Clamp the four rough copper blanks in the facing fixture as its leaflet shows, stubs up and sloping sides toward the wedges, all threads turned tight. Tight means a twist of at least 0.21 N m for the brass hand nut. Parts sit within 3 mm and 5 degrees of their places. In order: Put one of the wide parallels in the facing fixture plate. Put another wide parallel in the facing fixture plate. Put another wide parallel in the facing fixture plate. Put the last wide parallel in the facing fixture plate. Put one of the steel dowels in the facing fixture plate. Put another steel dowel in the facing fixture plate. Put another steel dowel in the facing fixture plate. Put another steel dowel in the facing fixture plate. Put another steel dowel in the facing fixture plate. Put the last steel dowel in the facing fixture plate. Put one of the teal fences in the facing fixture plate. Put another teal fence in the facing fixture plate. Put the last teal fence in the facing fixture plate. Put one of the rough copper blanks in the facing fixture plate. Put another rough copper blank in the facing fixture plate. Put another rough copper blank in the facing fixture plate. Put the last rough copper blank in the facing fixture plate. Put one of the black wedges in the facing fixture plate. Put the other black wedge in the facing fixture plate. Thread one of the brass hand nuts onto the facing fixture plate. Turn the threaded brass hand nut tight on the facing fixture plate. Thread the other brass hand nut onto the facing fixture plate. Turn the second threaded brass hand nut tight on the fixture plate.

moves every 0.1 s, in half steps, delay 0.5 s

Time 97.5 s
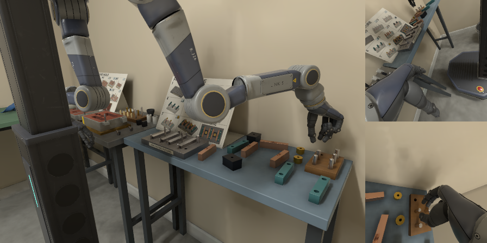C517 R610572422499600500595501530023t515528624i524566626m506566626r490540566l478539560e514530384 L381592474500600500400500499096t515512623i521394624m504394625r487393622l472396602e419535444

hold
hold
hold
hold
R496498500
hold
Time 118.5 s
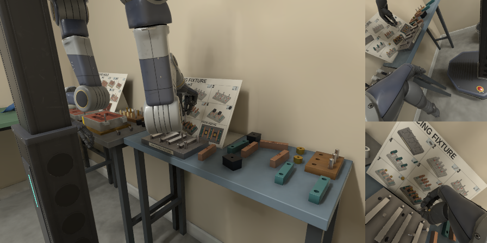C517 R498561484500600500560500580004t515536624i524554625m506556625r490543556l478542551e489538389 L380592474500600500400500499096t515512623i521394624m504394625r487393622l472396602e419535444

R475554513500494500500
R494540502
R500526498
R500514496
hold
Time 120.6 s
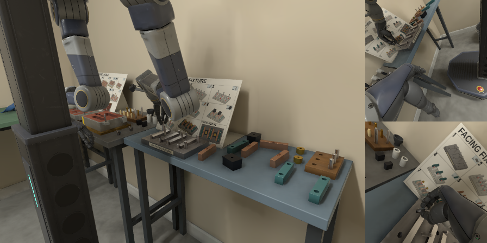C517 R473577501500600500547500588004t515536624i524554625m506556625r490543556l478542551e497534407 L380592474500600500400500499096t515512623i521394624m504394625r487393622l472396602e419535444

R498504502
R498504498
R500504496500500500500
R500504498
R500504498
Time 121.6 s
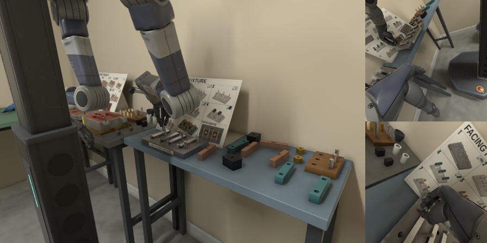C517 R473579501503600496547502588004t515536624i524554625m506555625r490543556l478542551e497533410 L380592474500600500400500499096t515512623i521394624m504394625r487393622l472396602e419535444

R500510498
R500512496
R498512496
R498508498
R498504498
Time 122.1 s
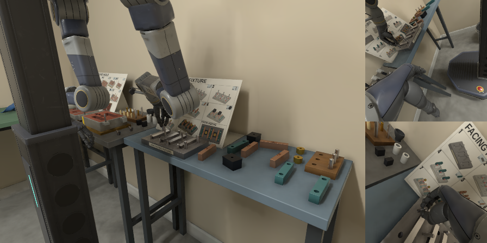C517 R473580501502600496547502588004t515536624i524554625m506555625r490543556l478542551e497533410 L380592474500600500400500499096t515512623i521394624m504394625r487393622l472396602e419535444

hold
hold
hold
Rt500503499i499498499m500498499
Rt500499500i500499500m500499500
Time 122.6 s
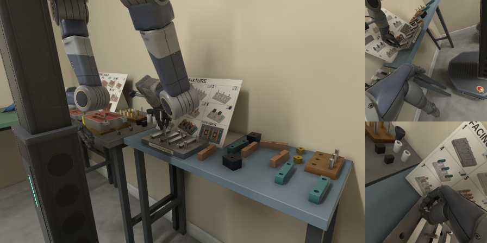C517 R473583501502600496547502588004t515536624i524554625m506555625r490543556l478542551e497533409 L380592474500600500400500499096t515512623i521394624m504394625r487393622l472396602e419535444

Rt500498500i500502500m500502500
Rt500497500i500503500m500503500
R500500498t500496500i500504500m500504500
Rt500494500i500509500m500508500r500499502l500499501
Rt500496500i500508500r500497503l500500503
Rr500498506l500499504
Rr500499504l501497504
Rl501498505
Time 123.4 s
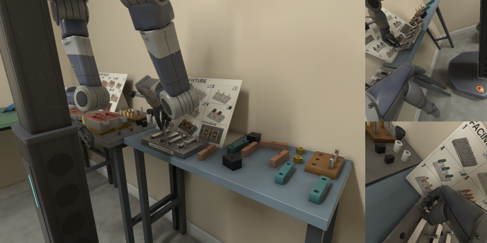C517 R473583501502600496547502588008t515534624i524556625m506557625r490543556l478542551e497533409 L380592474500600500400500499096t515512623i521394624m504394625r487393622l472396602e419535444

Rr500500502
Rr500500502
R500488496r500500502l500500502
R500470496500502500500r500500502
R513454489500508500500r500500502
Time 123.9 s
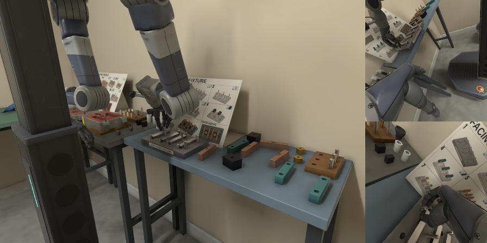C517 R473583501502600496547502588021t515529624i524565625m506565625r490540561l478540555e497533409 L380592474500600500400500499096t515512623i521394624m504394625r487393622l472396602e419535444

R529442478500516500500r500500502
R550450463500522500500e504508472
R569470450500526500500e497514452
R579486442500526500500e483516437
R583494440500526500500
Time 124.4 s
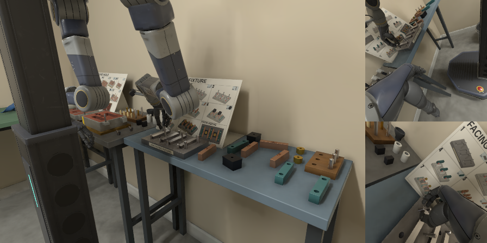C517 R473580501502600496547502588022t515529624i524565625m506565625r490540564l478539560e497533409 L380592474500600500400500499096t515512623i521394624m504394625r487393622l472396602e419535444

R583498440500526500500
R581500440500528498500
R581500440500528498500
R583500440500526498500
R583500440500526498500
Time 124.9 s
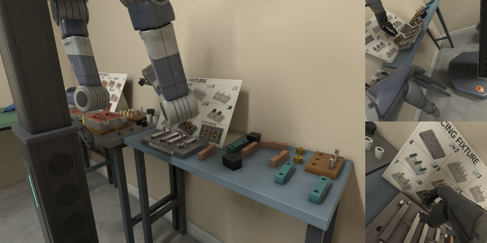C517 R488570490501600496564502577022t515529624i524566625m506565625r490540566l478539560e496536399 L380592474500600500400500499096t515512623i521394624m504394625r487393622l472396602e419535444

R583500442502526500500
R581500442502526500500
R581500440500528498500
R583498440500528498500
R581498442500526500500
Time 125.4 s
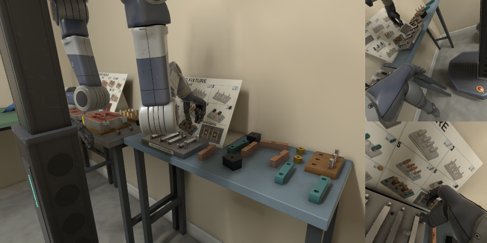C517 R512570474500600497582502558022t515529624i524566625m506565625r490540566l478539560e484538384 L380592474500600500400500499096t515512623i521394624m504394625r487393622l472396602e419535444

R581500442500526500500
R583500440500526498500
R583498440500528498500
R581498442500528500500
R581500442500526500500
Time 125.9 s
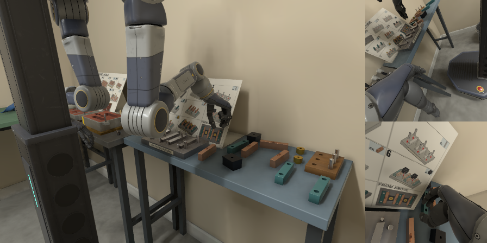C517 R535570458500600498594501535022t515529624i524566625m506565625r490540566l478539560e477538381 L380592474500600500400500499096t515512623i521394624m504394625r487393622l472396602e419535444

R581500440500526498500
R581498440500526498500
R581498442502526498500
R581498442502528498500e552494505
R581498442500528498500
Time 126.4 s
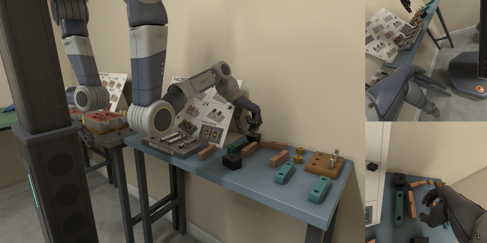C517 R558570442499600498600501509022t515529624i524566625m506565625r490540566l478539560e480538384 L380592474500600500400500499096t515512623i521394624m504394625r487393622l472396602e419535444

R581498440500526498500
R581498442500526498500
R581498440500526500500
R579500442500526498500
R567506452500522498500
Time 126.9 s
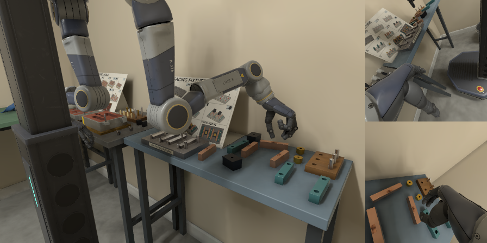C517 R581570426499600500599501484022t515529624i524566625m506565625r490540566l478539560e492537387 L381592474500600500400500499096t515512623i521394624m504394625r487393622l472396602e419535444

R544516466500514498500
R521522481500508498500
R506518494
R500510500
hold
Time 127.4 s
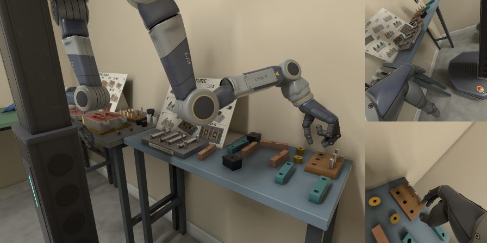C517 R605570410499600500591501460022t515529624i524566625m506565625r490540566l478539560e509532389 L381592474500600500400500499096t515512623i521394624m504394625r487393622l472396602e419535444

hold
hold
hold
hold
hold
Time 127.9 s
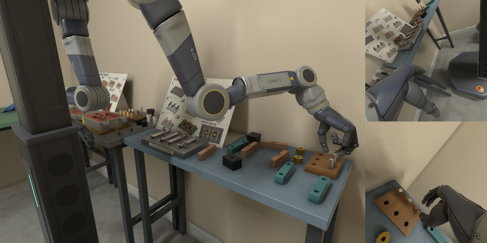C517 R611575405500600500588500453022t515529624i524566625m506565625r490540566l478539560e514530390 L381592474500600500400500499096t515512623i521394624m504394625r487393622l472396602e419535444

hold
R496498500
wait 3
R496510500
R496522500
R496530500
R496532500
R498526500
R498516498
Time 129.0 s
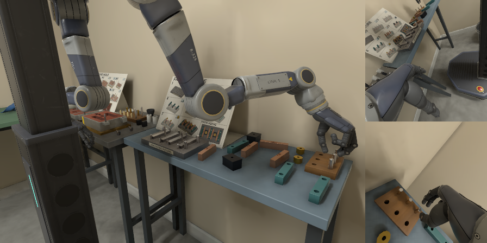C517 R611575406500600500588500453022t515529624i524566625m506565625r490540566l478539560e514531390 L381592474500600500400500499096t515512623i521394624m504394625r487393622l472396602e419535444

R498506498
hold
hold
Rt500503500i500497500m500497500
Ri500496500m500496500
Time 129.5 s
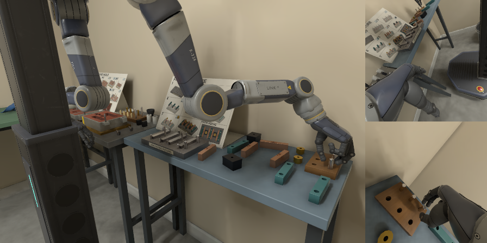C517 R611583406500600500588500453022t515529624i524566625m506565625r490540566l478539560e513531390 L381592474500600500400500499096t515512623i521394624m504394625r487393622l472396602e419535444

Rt500503500i500496500
Rt500503500i500496500m500496500
Ri500496500m500496500
Rt500503500i500495500m500496500
Rt500503500i500495500m500496500
Rt500503500i500495500m500496500
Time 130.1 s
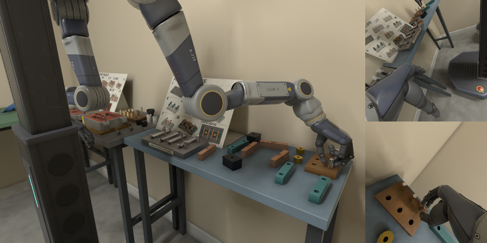C517 R611584406500600500588500453016t515531624i524563625m506562625r490540566l478539560e513531390 L381592474500600500400500499096t515512623i521394624m504394625r487393622l472396602e419535444

Rt500503500i500495500m500496500
Rt500501500i499499500m500500499
Rt500505499i499498499m500499499r500500499l501500499
Rt501508497i499497498m500497498r500500497l501500497
Ri499496498
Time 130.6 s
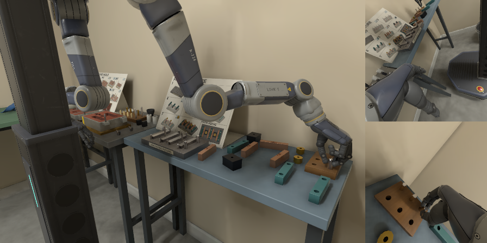C517 R611584406500600500588500453007t515535624i524556626m506557625r490540566l478539560e513531390 L381592474500600500400500499096t515512623i521394624m504394625r487393622l472396602e419535444

Rt501508498i499495499m500495499r500500497l501500497
Ri499495498r500500497l501501497
hold
Rr500500497l500500498
R498496500l500500498
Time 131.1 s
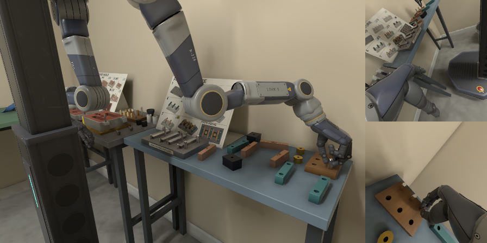C517 R611584406500600500588500453004t515536624i524555625m506556625r490540564l479539558e513531390 L381592474500600500400500499096t515512623i521394624m504394625r487393622l472396602e419535444

R498488500i499496499r500501497l500500498
R498476500
R498462500l500501498
R496448500500498500500m499496498r499501498
R490434503500494500500
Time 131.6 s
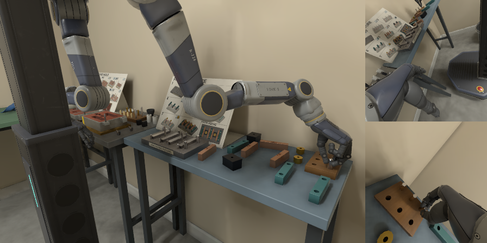C517 R611584406500600500588500453004t515536624i524554625m507555625r490540560l479540554e513531390 L381592474500600500400500499096t515512623i521394624m504394625r487393622l472396602e419535444

R477428509500488502500e495504490
R453438521500482502500r500502499l500501499
R428452532500476500500
R414472539500474500500
R407490545500474500500
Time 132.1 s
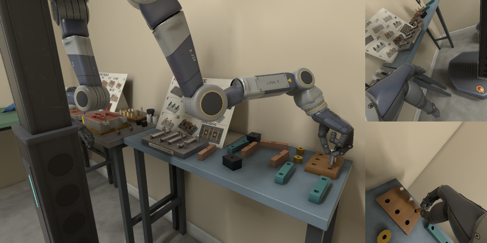C517 R610574406500600500589500454003t515536624i524555625m506555625r490542557l479541551e513531390 L381592474500600500400500499096t515512623i521394624m504394625r487393622l472396602e419535444

R405500545500476500500
R407500545500476500500
R408500543500474502500
R408500543500474502500
R408500543500476500500
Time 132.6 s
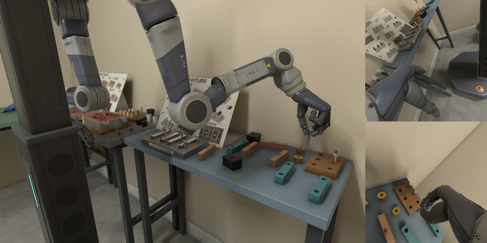C517 R594562414500600500596500473003t515537624i524555626m506555625r490543555l478542550e503535388 L381592474500600500400500499096t515512623i521394624m504394625r487393622l472396602e419535444

R408498543500476500500
R408498543500476502500
R408500543502474502500
R408500541502474500500
R408500543500476500500
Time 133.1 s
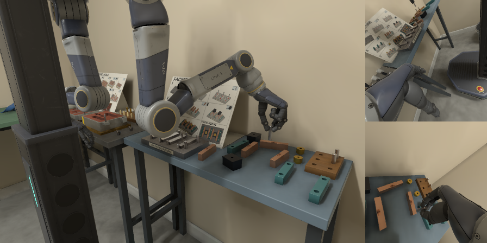C517 R568562426500600500600500496003t515537624i524555626m506555625r490543555l478542550e483538385 L381592474500600500400500499096t515512623i521394624m504394625r487393622l472396602e419535444

R408500543500476502500e461486478
R410500541500476502500e465486478
R410500543500476500500
R408500543500474500500
R408500543500474502500
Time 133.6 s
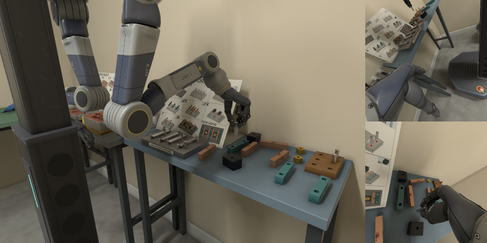C517 R542562439500600500598500520003t515537624i524555626m506555625r490543555l478542550e466536380 L380592474500600500400500499096t515512623i521394624m504394625r487393622l472396602e419535444

R410500543502476502500
R410500543502476500500
R410500543500474500500
R410502543500474502500
R412510541500476502500
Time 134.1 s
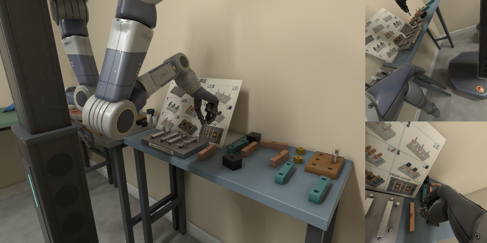C517 R517562451500600500590500543003t515537624i524555626m506555625r490543555l478542550e458533373 L380592474500600500400500499096t515512623i521394624m504394625r487393622l472396602e419535444

R422532536500476500500
R434552528500478500500e506502500
R459556518502486502500
R484548507502494502500
R496534500
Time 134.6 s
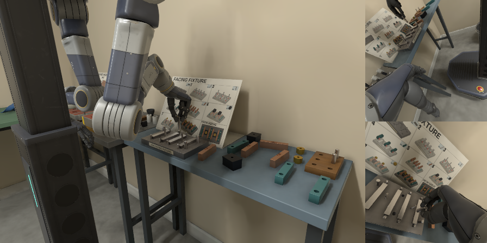C517 R492562463500600500577500563003t515537624i524555626m506555625r490543555l478542550e464534371 L380592474500600500400500499096t515512623i521394624m504394625r487393622l472396602e419535444

R500520498
R502508498
R502502498
hold
hold
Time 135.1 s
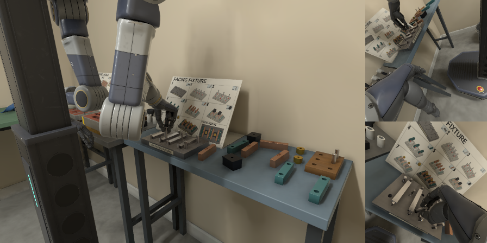C517 R479575469500600500568500573003t515537624i524555626m506555625r490543555l478542550e466535371 L380592474500600500400500499096t515512623i521394624m504394625r487393622l472396602e419535444

hold
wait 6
R502502498
hold
hold
hold
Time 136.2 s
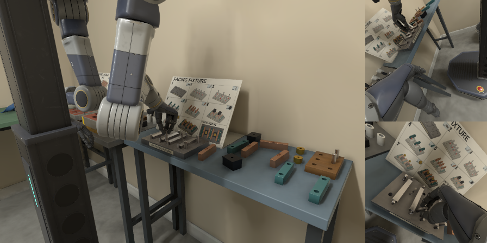C517 R480577469499600500568500573003t515537624i524555626m506555625r490543555l478542550e465534371 L380592474500600500400500499096t515512623i521394624m504394625r487393622l472396602e419535444

R500500500498500496500
R500504502494500494500
hold
R500504500
R500506498
R500506498t500508497
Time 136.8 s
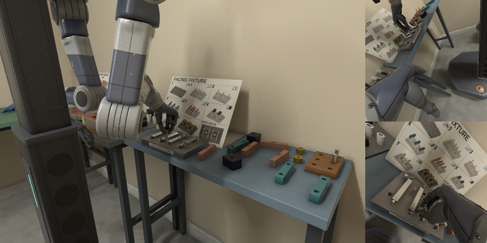C517 R480577469500600500568500573003t515537624i524555626m506555625r490543555l478542550e465534370 L380592474500600500400500499096t515512623i521394624m504394625r487393622l472396602e419535444

R498506498
R500504498
R500502498
hold
hold
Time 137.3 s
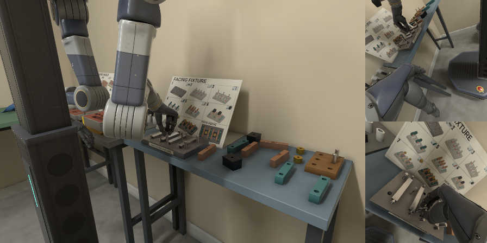C517 R480579469502600497568500573003t515537624i524555626m506555625r490543555l478542550e467535372 L380592474500600500400500499096t515512623i521394624m504394625r487393622l472396602e419535444

R500506500
R500512498
R500514498
R500512498
R500508498
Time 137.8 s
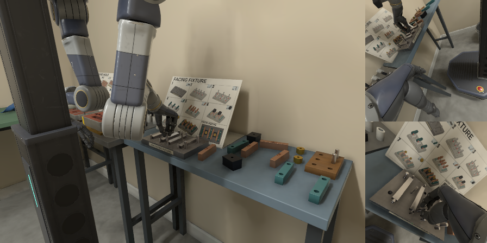C517 R480580469502600498568500573003t515537624i524555626m506555625r490543555l478542550e467535372 L380592474500600500400500499096t515512623i521394624m504394625r487393622l472396602e419535444

R500506498
hold
hold
hold
Rt500504499i499497499m500498499
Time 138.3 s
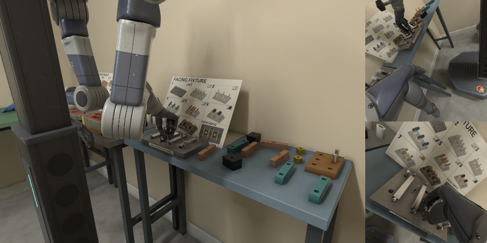C517 R480583469502600498568500573003t515537624i524555626m506555625r490543555l478542550e467535372 L380592474500600500400500499096t515512623i521394624m504394625r487393622l472396602e419535444

Rt500499500i500499500m500499500
Rt500498500i500502500m500502500
Rt500497500i500503500m500503500
Rt500497500i500504500m500504500
Rt500493500i501510500m500509500r500499502l500499501
Rt500495500i500508500r500496504l501498505
Rr500499505l500499504
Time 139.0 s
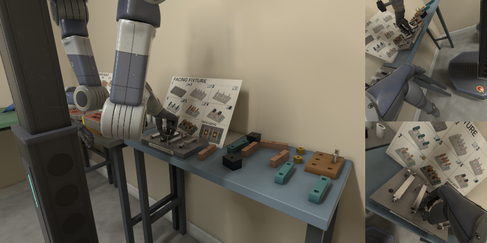C517 R480583469502600498568500573004t515536624i524555626m506555625r490543555l478542550e467535372 L380592474500600500400500499096t515512623i521394624m504394625r487393622l472396602e419535444

Ri499501500r500499503l501498504
Rr500501505l500499504
Rl501499504
hold
R500488500r500500502
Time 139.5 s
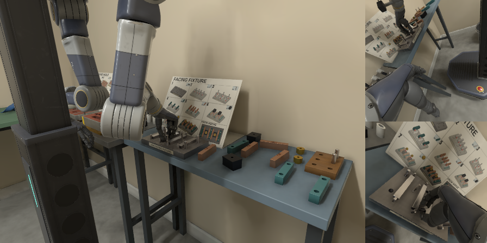C517 R480584469502600498568500573020t515529624i525564626m506564625r490542557l478541552e467535372 L380592474500600500400500499096t515512623i521394624m504394625r487393622l472396602e419535444

R502470498l500500501
R514452493500506500500r500499501
R533442486500516500500r500499501
R557450477500522500500
R580470466500524500500
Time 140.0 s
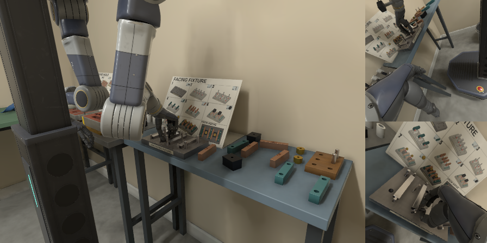C517 R480584469502600498568500573022t515528624i524565626m506565625r490541564l479539559e467535372 L380592474500600500400500499096t515512623i521394624m504394625r487393622l472396602e419535444

R592486461500524500500
R596496459500526500500
R598500459500526500500
R596500461500526500500
R596498461502526500500
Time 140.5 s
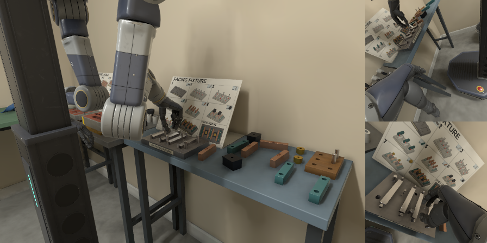C517 R487572466502600498575500566022t515528624i524565626m506565625r490540566l479539559e466535372 L380592474500600500400500499096t515512623i521394624m504394625r487393622l472396602e419535444

R596500461502526498500
R596500461500526498500
R596498459500526500500
R596498459500526500500
R596500461500524500500
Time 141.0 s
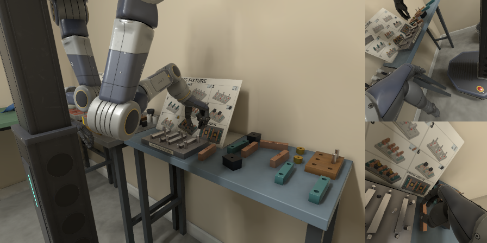C517 R514570456501600497589501545022t515528624i524565626m506565625r490540566l479539559e461534373 L380592474500600500400500499096t515512623i521394624m504394625r487393622l472396602e419535444

R596500461500524498500
R596498461500526498500
R594498461502526500500
R594498459502526500500
R594498459500526498500
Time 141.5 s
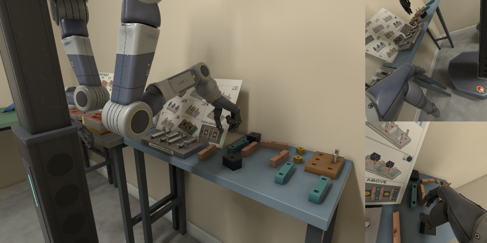C517 R541570445500600498598501522022t515528624i524565626m506565625r490540566l479539559e468536379 L380592474500600500400500499096t515512623i521394624m504394625r487393622l472396602e419535444

R596498461500526498500
R594498461500526498500e576490508
R594498459500526498500
R594498459500524498500
R594498461502524500500
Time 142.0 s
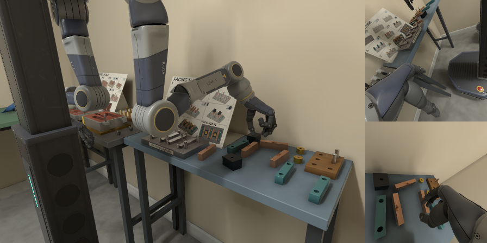C517 R568570434499600499600501498022t515528624i524565626m506565625r490540566l479539559e483538385 L381592474500600500400500499096t515512623i521394624m504394625r487393622l472396602e419535444

R594498461502526500500
R594498461500526498500
R578504468500522498500
R551516479500514498500
R527522487
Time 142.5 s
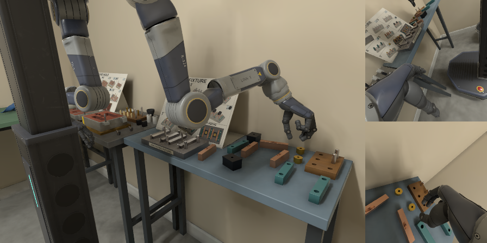C517 R595570423500600499596500473022t515528624i524565626m506565625r490540566l479539559e504534389 L381592474500600500400500499096t515512623i521394624m504394625r487393622l472396602e419535444

R506518494
R498510500
R496506502
hold
hold
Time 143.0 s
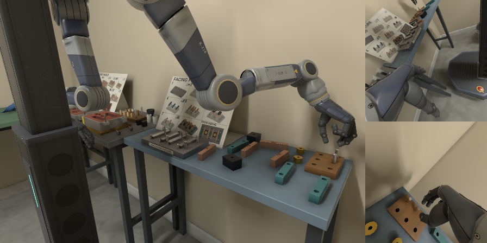C517 R618572414499600500589501454022t515528624i524565626m506566625r490540566l479539559e523525392 L381592474500600500400500499096t515512623i521394624m504394625r487393622l472396602e419535444

hold
hold
hold
hold
R496498500
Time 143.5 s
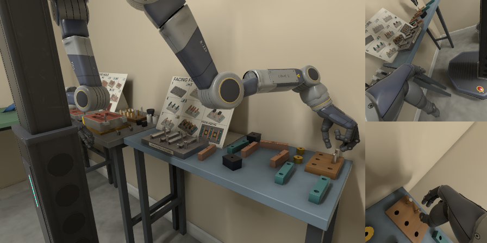C517 R619575414500600500589500454022t515528624i524565626m506566625r490540566l479539559e523525393 L381592474500600500400500499096t515512623i521394624m504394625r487393622l472396602e419535444

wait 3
R496508498500502500500
R496520498
R498530500
R498532500
R498524500
R498514500
R498504500
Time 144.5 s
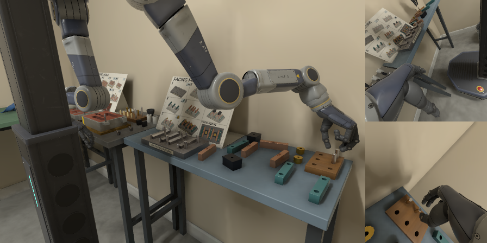C517 R618576414500600500588500453022t515528624i524565626m506566625r490540566l479539559e523525393 L381592474500600500400500499096t515512623i521394624m504394625r487393622l472396602e419535444

hold
hold
Rt500504500i500494500m500495500
hold
Ri500494500m500495500
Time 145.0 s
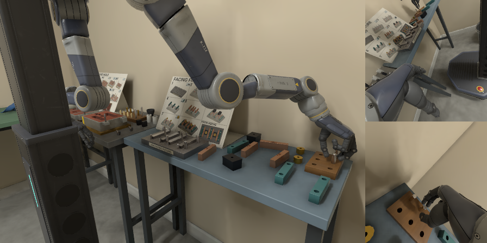C517 R618583414500600500588500453022t515528624i524565626m506566625r490540566l479539559e523525393 L381592474500600500400500499096t515512623i521394624m504394625r487393622l472396602e419535444

Rt500503501i500494500m500495500
Rt500503500i500494500m500495500
Rt500504500i500493500m500495500
Rt500505500i500494500m500495500
Rt500501500i499498499m500495500
Rt500504499i499496498m500499499
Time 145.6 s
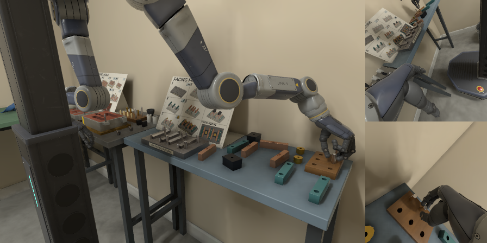C517 R618584414500600500588500453013t515532624i524559626m506561625r490540566l479539559e523525393 L381592474500600500400500499096t515512623i521394624m504394625r487393622l472396602e419535444

Rt501509497i498496498m500498498r500500497l500501498
Rt502511496l501500497
Rt502509497i500499499r500500497l501501497
Rt502507498i500500499r500500497l501501498
Rr500500497l500500498
